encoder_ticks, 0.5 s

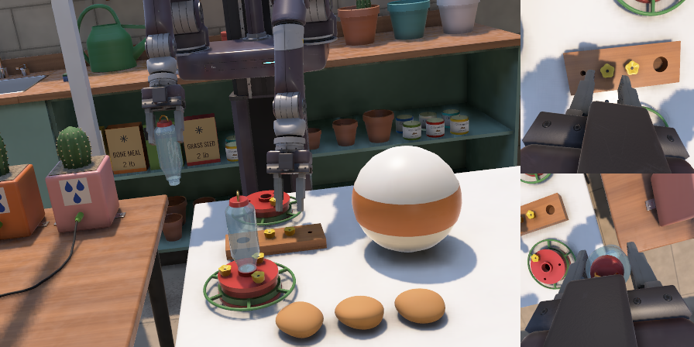R joints -6 28 27 107 -1 -9 0, 501 -143 230, 45 5 -89, 11 -99 0, 56. L joints -4 66 17 76 -4 -3 4, 596 152 85, 42 -3 -90, -7 -100 1, 36. Torso joints 772. Camera 1797 337 616, -92 -19 -34, -16 98 -11
1980,2367,2352,3270,2042,1944,2054,56,2004,2794,2238,2910,2004,2009,2094,36,772

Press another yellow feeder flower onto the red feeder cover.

1980,2368,2352,3270,2041,1945,2054,49,2002,2847,2229,2850,2016,2027,2080,36,772
